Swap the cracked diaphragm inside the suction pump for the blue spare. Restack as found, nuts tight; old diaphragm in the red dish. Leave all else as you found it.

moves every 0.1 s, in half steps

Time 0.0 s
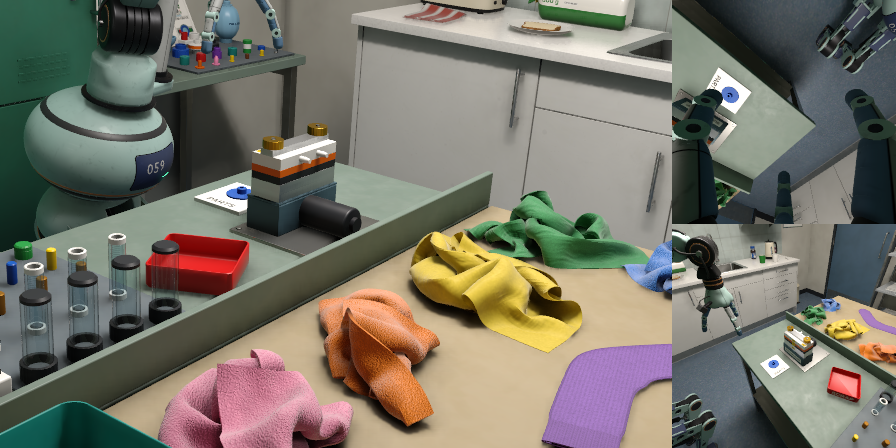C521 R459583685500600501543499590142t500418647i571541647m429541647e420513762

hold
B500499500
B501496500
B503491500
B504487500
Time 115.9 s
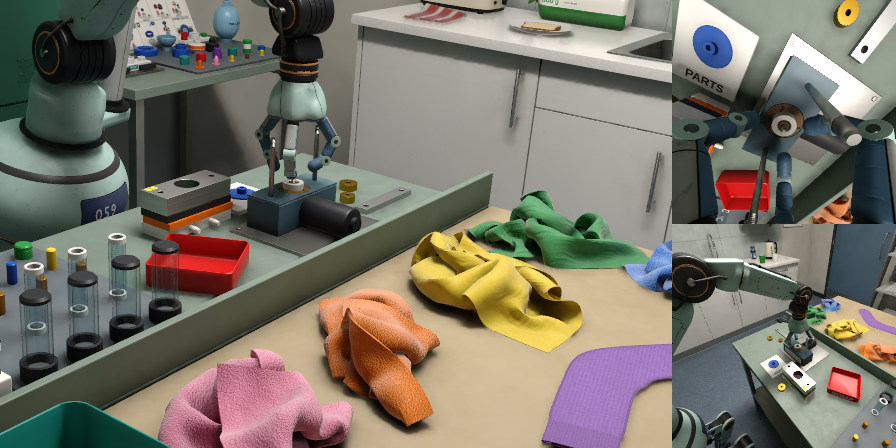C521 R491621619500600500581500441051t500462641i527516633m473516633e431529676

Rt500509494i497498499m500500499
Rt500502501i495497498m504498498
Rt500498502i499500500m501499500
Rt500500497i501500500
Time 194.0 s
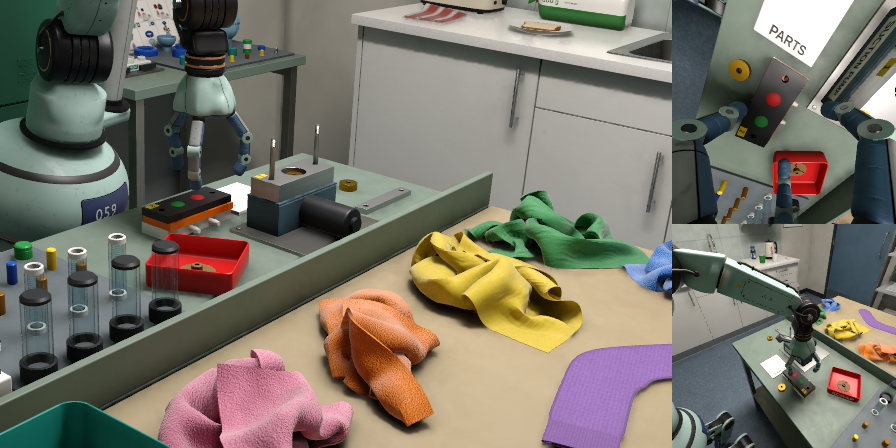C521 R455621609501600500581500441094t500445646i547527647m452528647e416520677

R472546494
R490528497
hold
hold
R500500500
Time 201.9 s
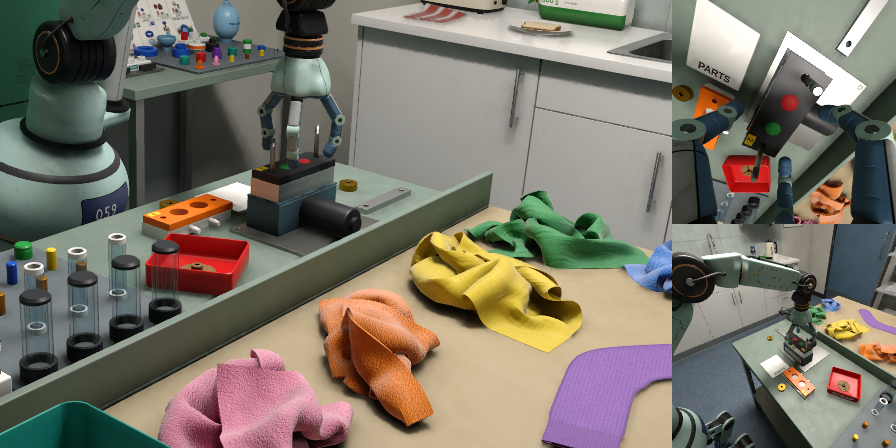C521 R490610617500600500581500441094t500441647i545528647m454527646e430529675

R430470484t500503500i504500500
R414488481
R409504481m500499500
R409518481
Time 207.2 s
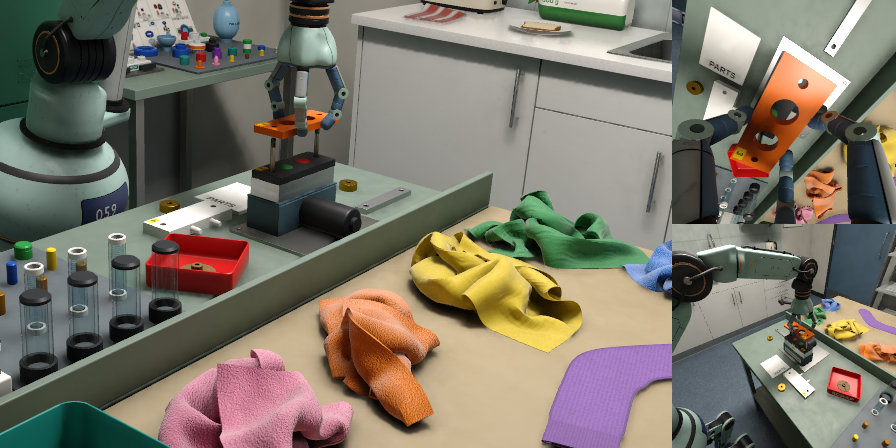C521 R493600617500600500581500441063t500454647i529521645m470521645e430528676

hold
R498502501
Ri495490498m505490498
R498506501
R498508501
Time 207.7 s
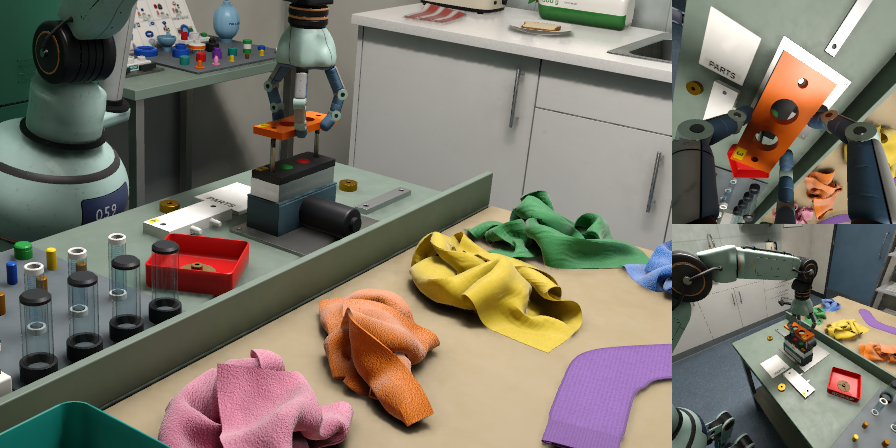C521 R493601617500600500581500441063t500454647i529520646m470521645e430528676

R500510500
R500510500
R500510500
R500510500
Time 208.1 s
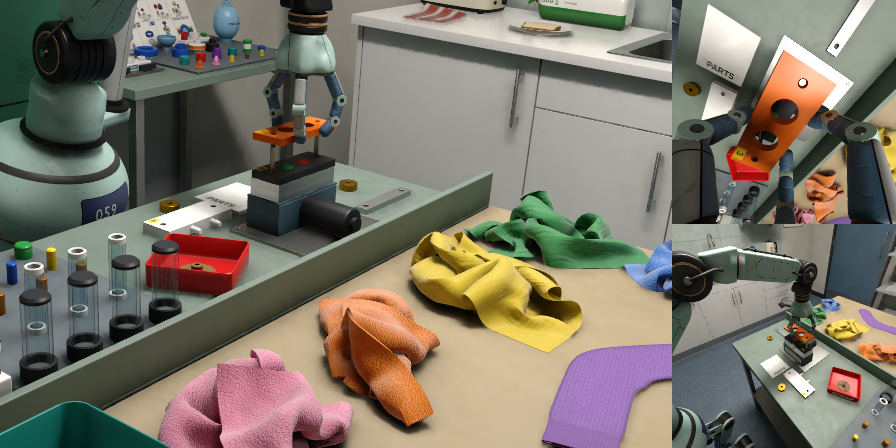C521 R493603617500600500581500441063t500454647i529520646m470521645e430528676

R500510500i496490498m504489498
R500510500
R500510500
R500510500
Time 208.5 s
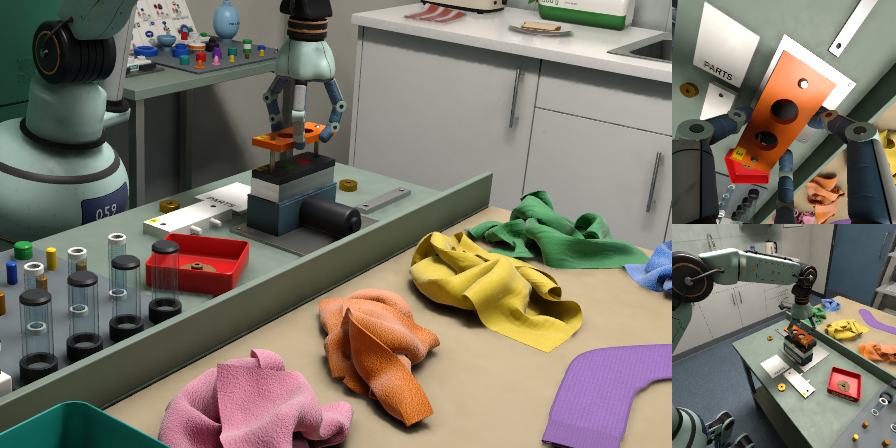C521 R493606617500600500581500441063t500454647i530520646m470520645e430528676

hold
Rt500515497i497489498m504489498
hold
hold
R500518500
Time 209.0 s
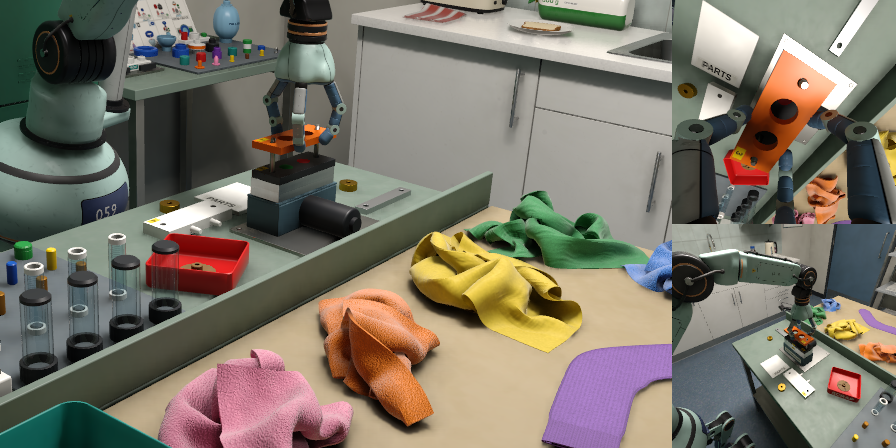C521 R493606617500600500581500441063t500453647i530520646m470520645e430528676

R500536500
R500542500i498490498m503489498
R500536500
R500522500
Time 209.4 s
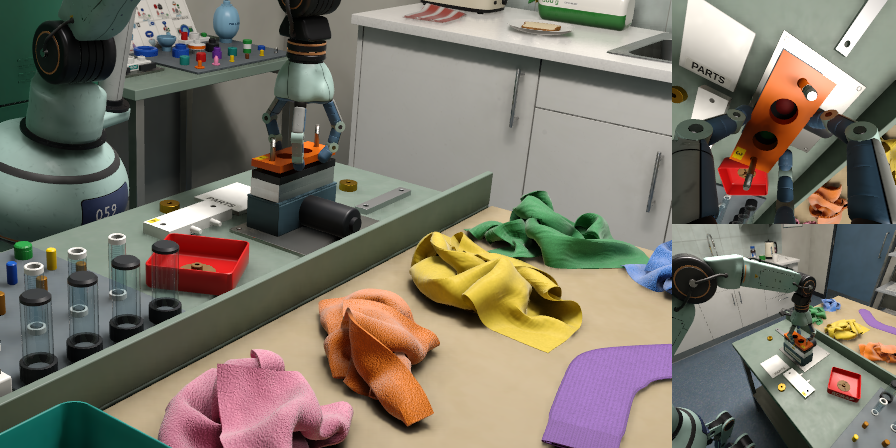C521 R493615617500600500581500441063t500453647i530520645m470520645e432530675

hold
hold
Rt500512498i499492499m502492499
Rt500504500i500497500m501497500
Rt500499500i501501500m499501500
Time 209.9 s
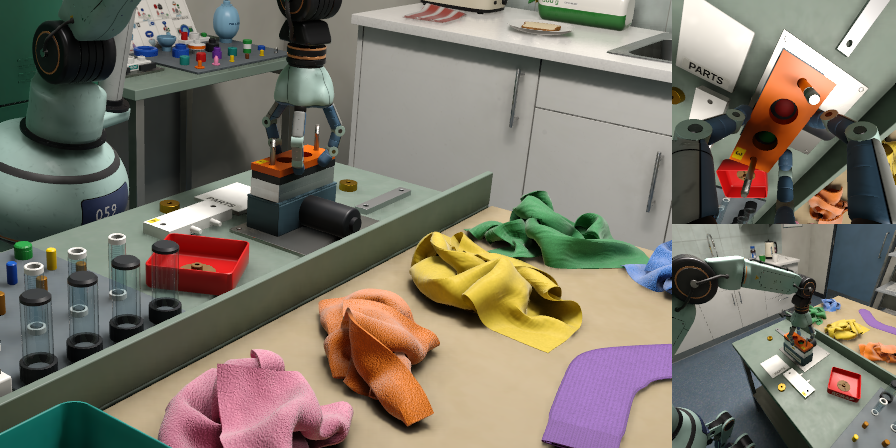C521 R493615617500600500581500441064t500452647i530520646m470520646e432530675

R500498500t500497500i503502500m497501500
R500480500t500495500i505502500m495502500
R493460498t500488499i518508500m483508500
R470452494t500491500i516507501m483507501
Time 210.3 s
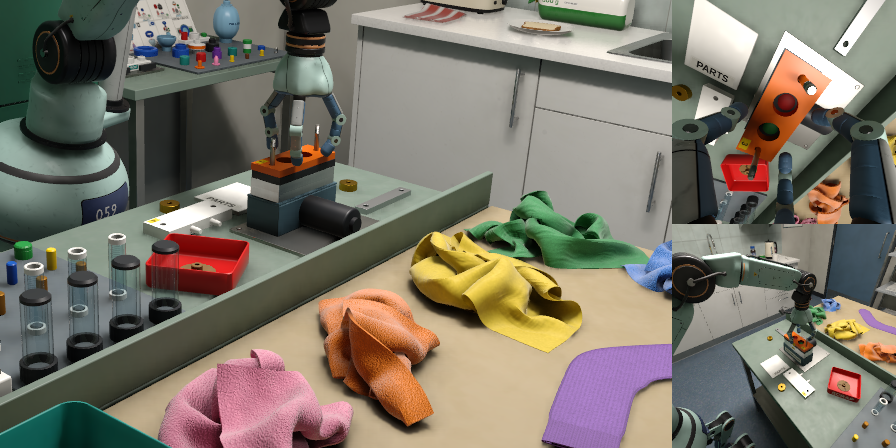C521 R492610617500600500581500441084t500444646i540525646m460525646e431529675

R446454488t500498500i512505501m488505501
R423470482t500503500i504501500m496501500
R407490480t500504500
R404512478
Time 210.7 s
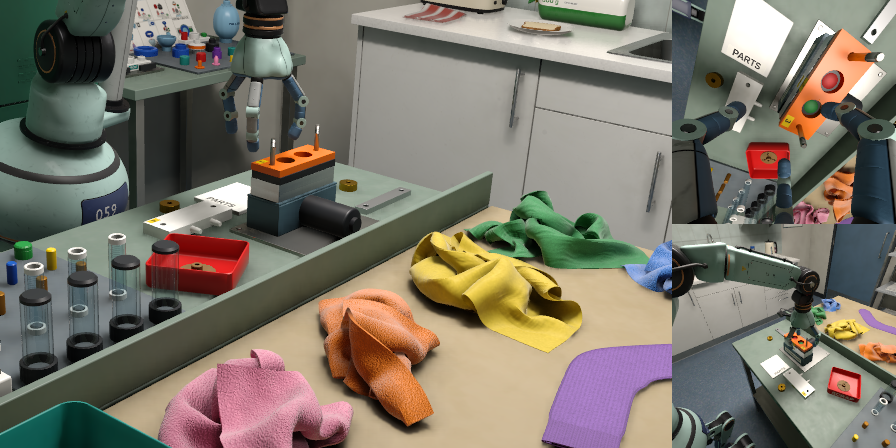C521 R477605613500600500581499441094t500444646i547527647m453528647e422522678

R407530480
R418550482
R428566484501500502500
R446578488501498502500
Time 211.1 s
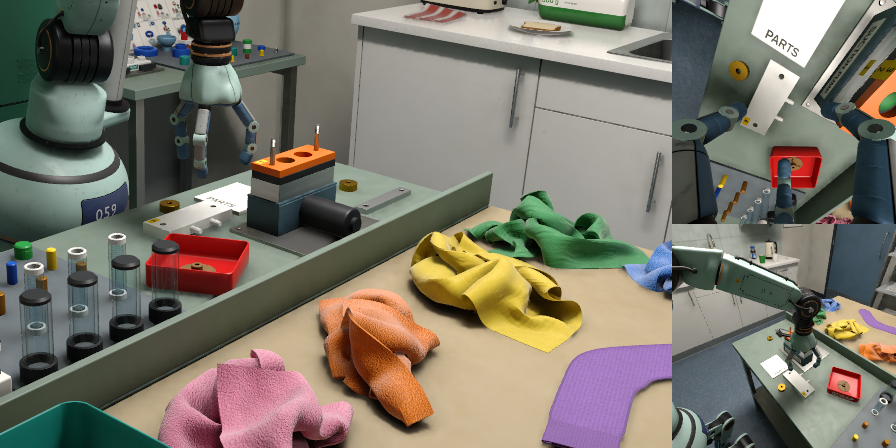C521 R457617609500600500581500441093t500445646i547527646m453527646e416519678

R462586491
R480576497
R493554498
R498530501
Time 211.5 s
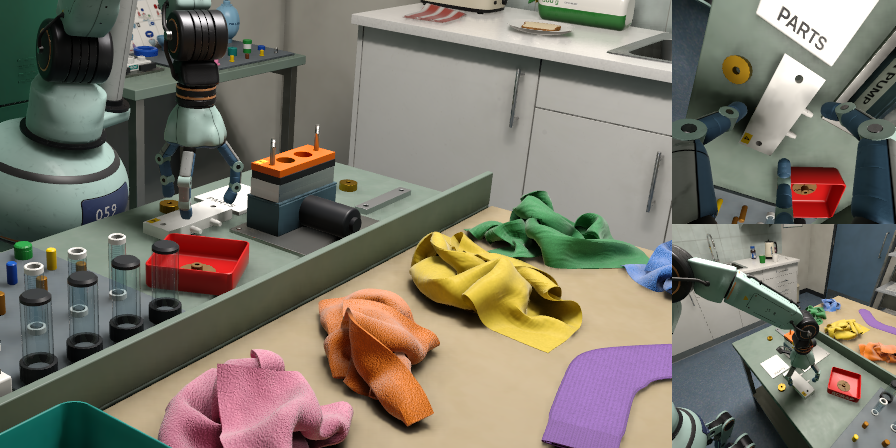C521 R453631608500600500581500442093t500445647i547527646m453527646e418522673

R500510500
R500500500
hold
hold
R502514499
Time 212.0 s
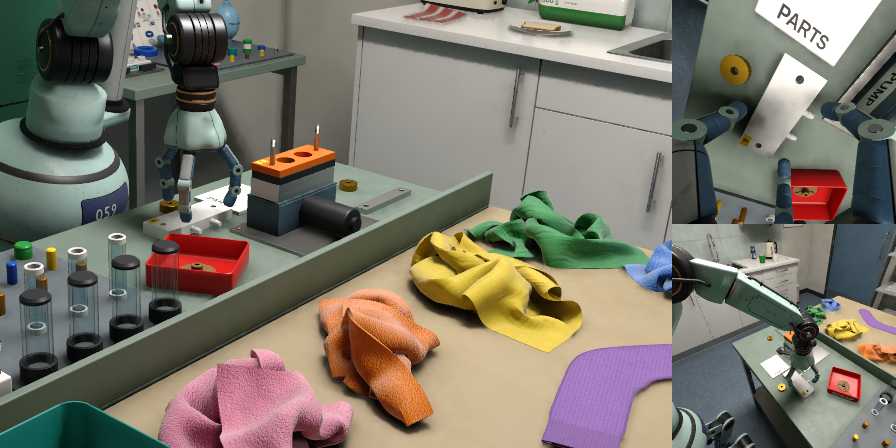C521 R453632608500600500581500442093t500445647i547527646m453527646e418523673

R502530499t500505500i495497500m505497500
R502536499t500511500i489494500m511494500
R501530502t500511500i489494500m511494500
R501516502t500512500i490494500m510494500
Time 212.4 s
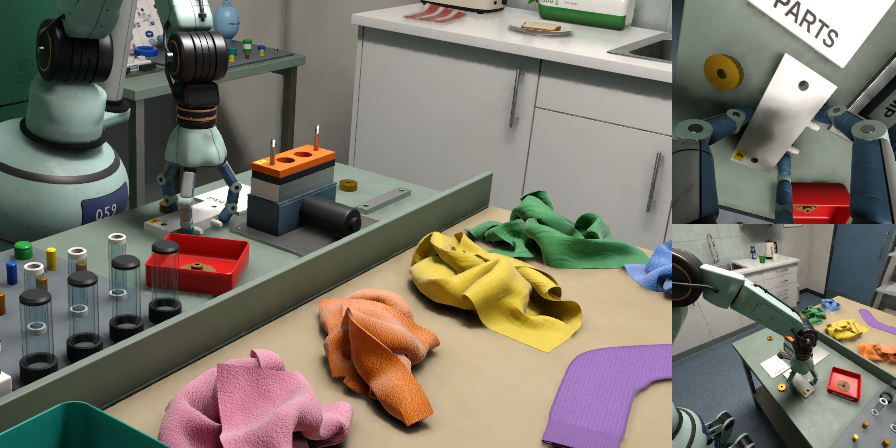C521 R454638608500600500581500442076t500453647i539523646m461523646e420525670

R500506500t500501500i498498500m502498500
Rt500506499i493494499m506495499
R500502500t500511498i487490497m513490497
Rt500513497
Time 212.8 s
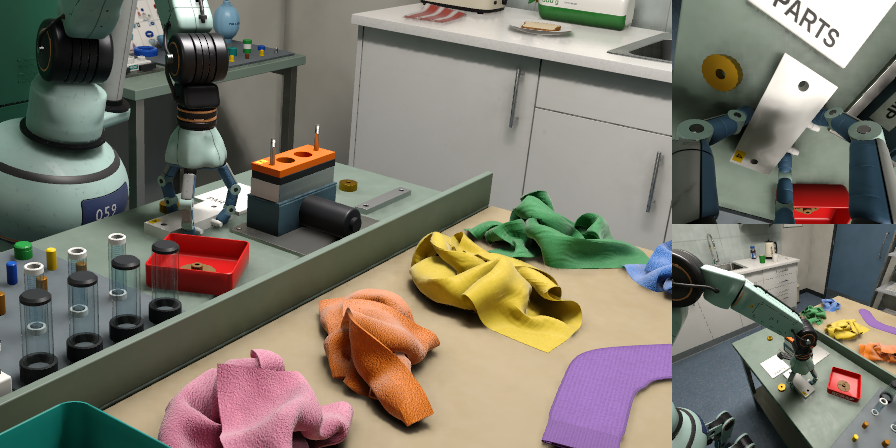C521 R454639608500600500581500442068t500454647i534522646m466521646e420525670

Rt500518497i486489496m515489496
R500498500i487488496m512489496
R500480500t500518497m512488496
R502458499t500517497i488487496
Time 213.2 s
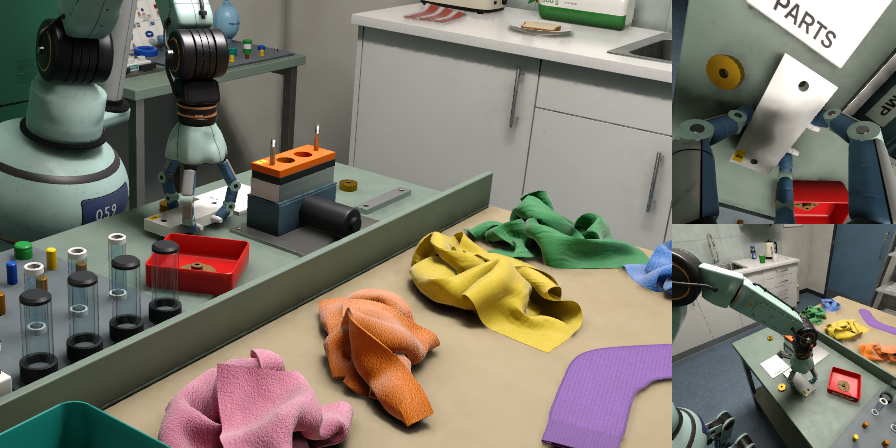C521 R454636608500600500581500442067t500455647i533521646m467521646e419525671

R505432502
R512412504m511487496
R521406505
R530406506i489486496m510486496
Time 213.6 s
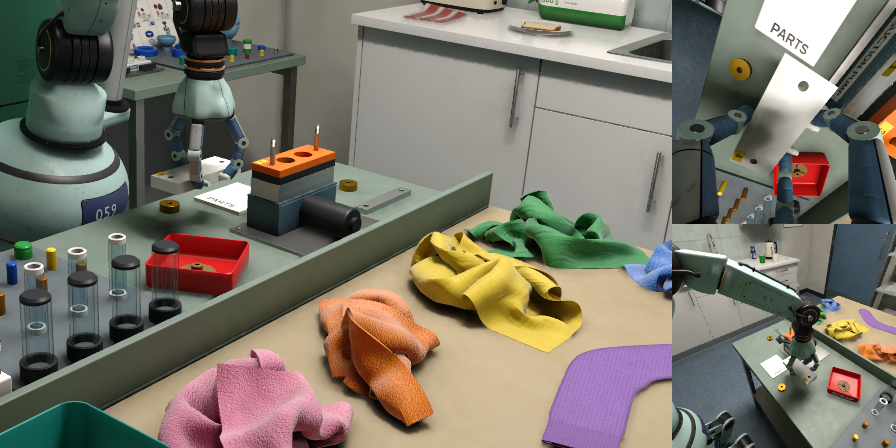C521 R457618609500600500581500442067t500454647i533521646m467521646e416520677

R542412510
R554418512
R563428513
R572436516i491486496m510487496
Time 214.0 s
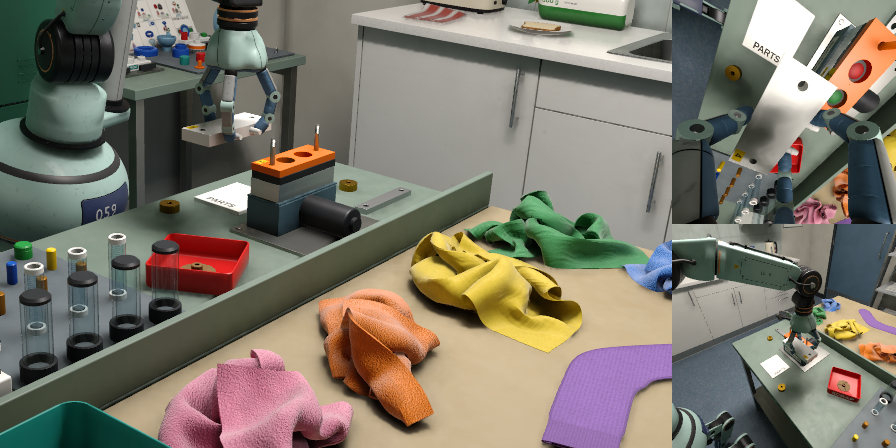C521 R468602611500600500581500442067t500454647i533521646m467520646e418519680

R579452517
R586464519
R586486519m508487496
R582504518
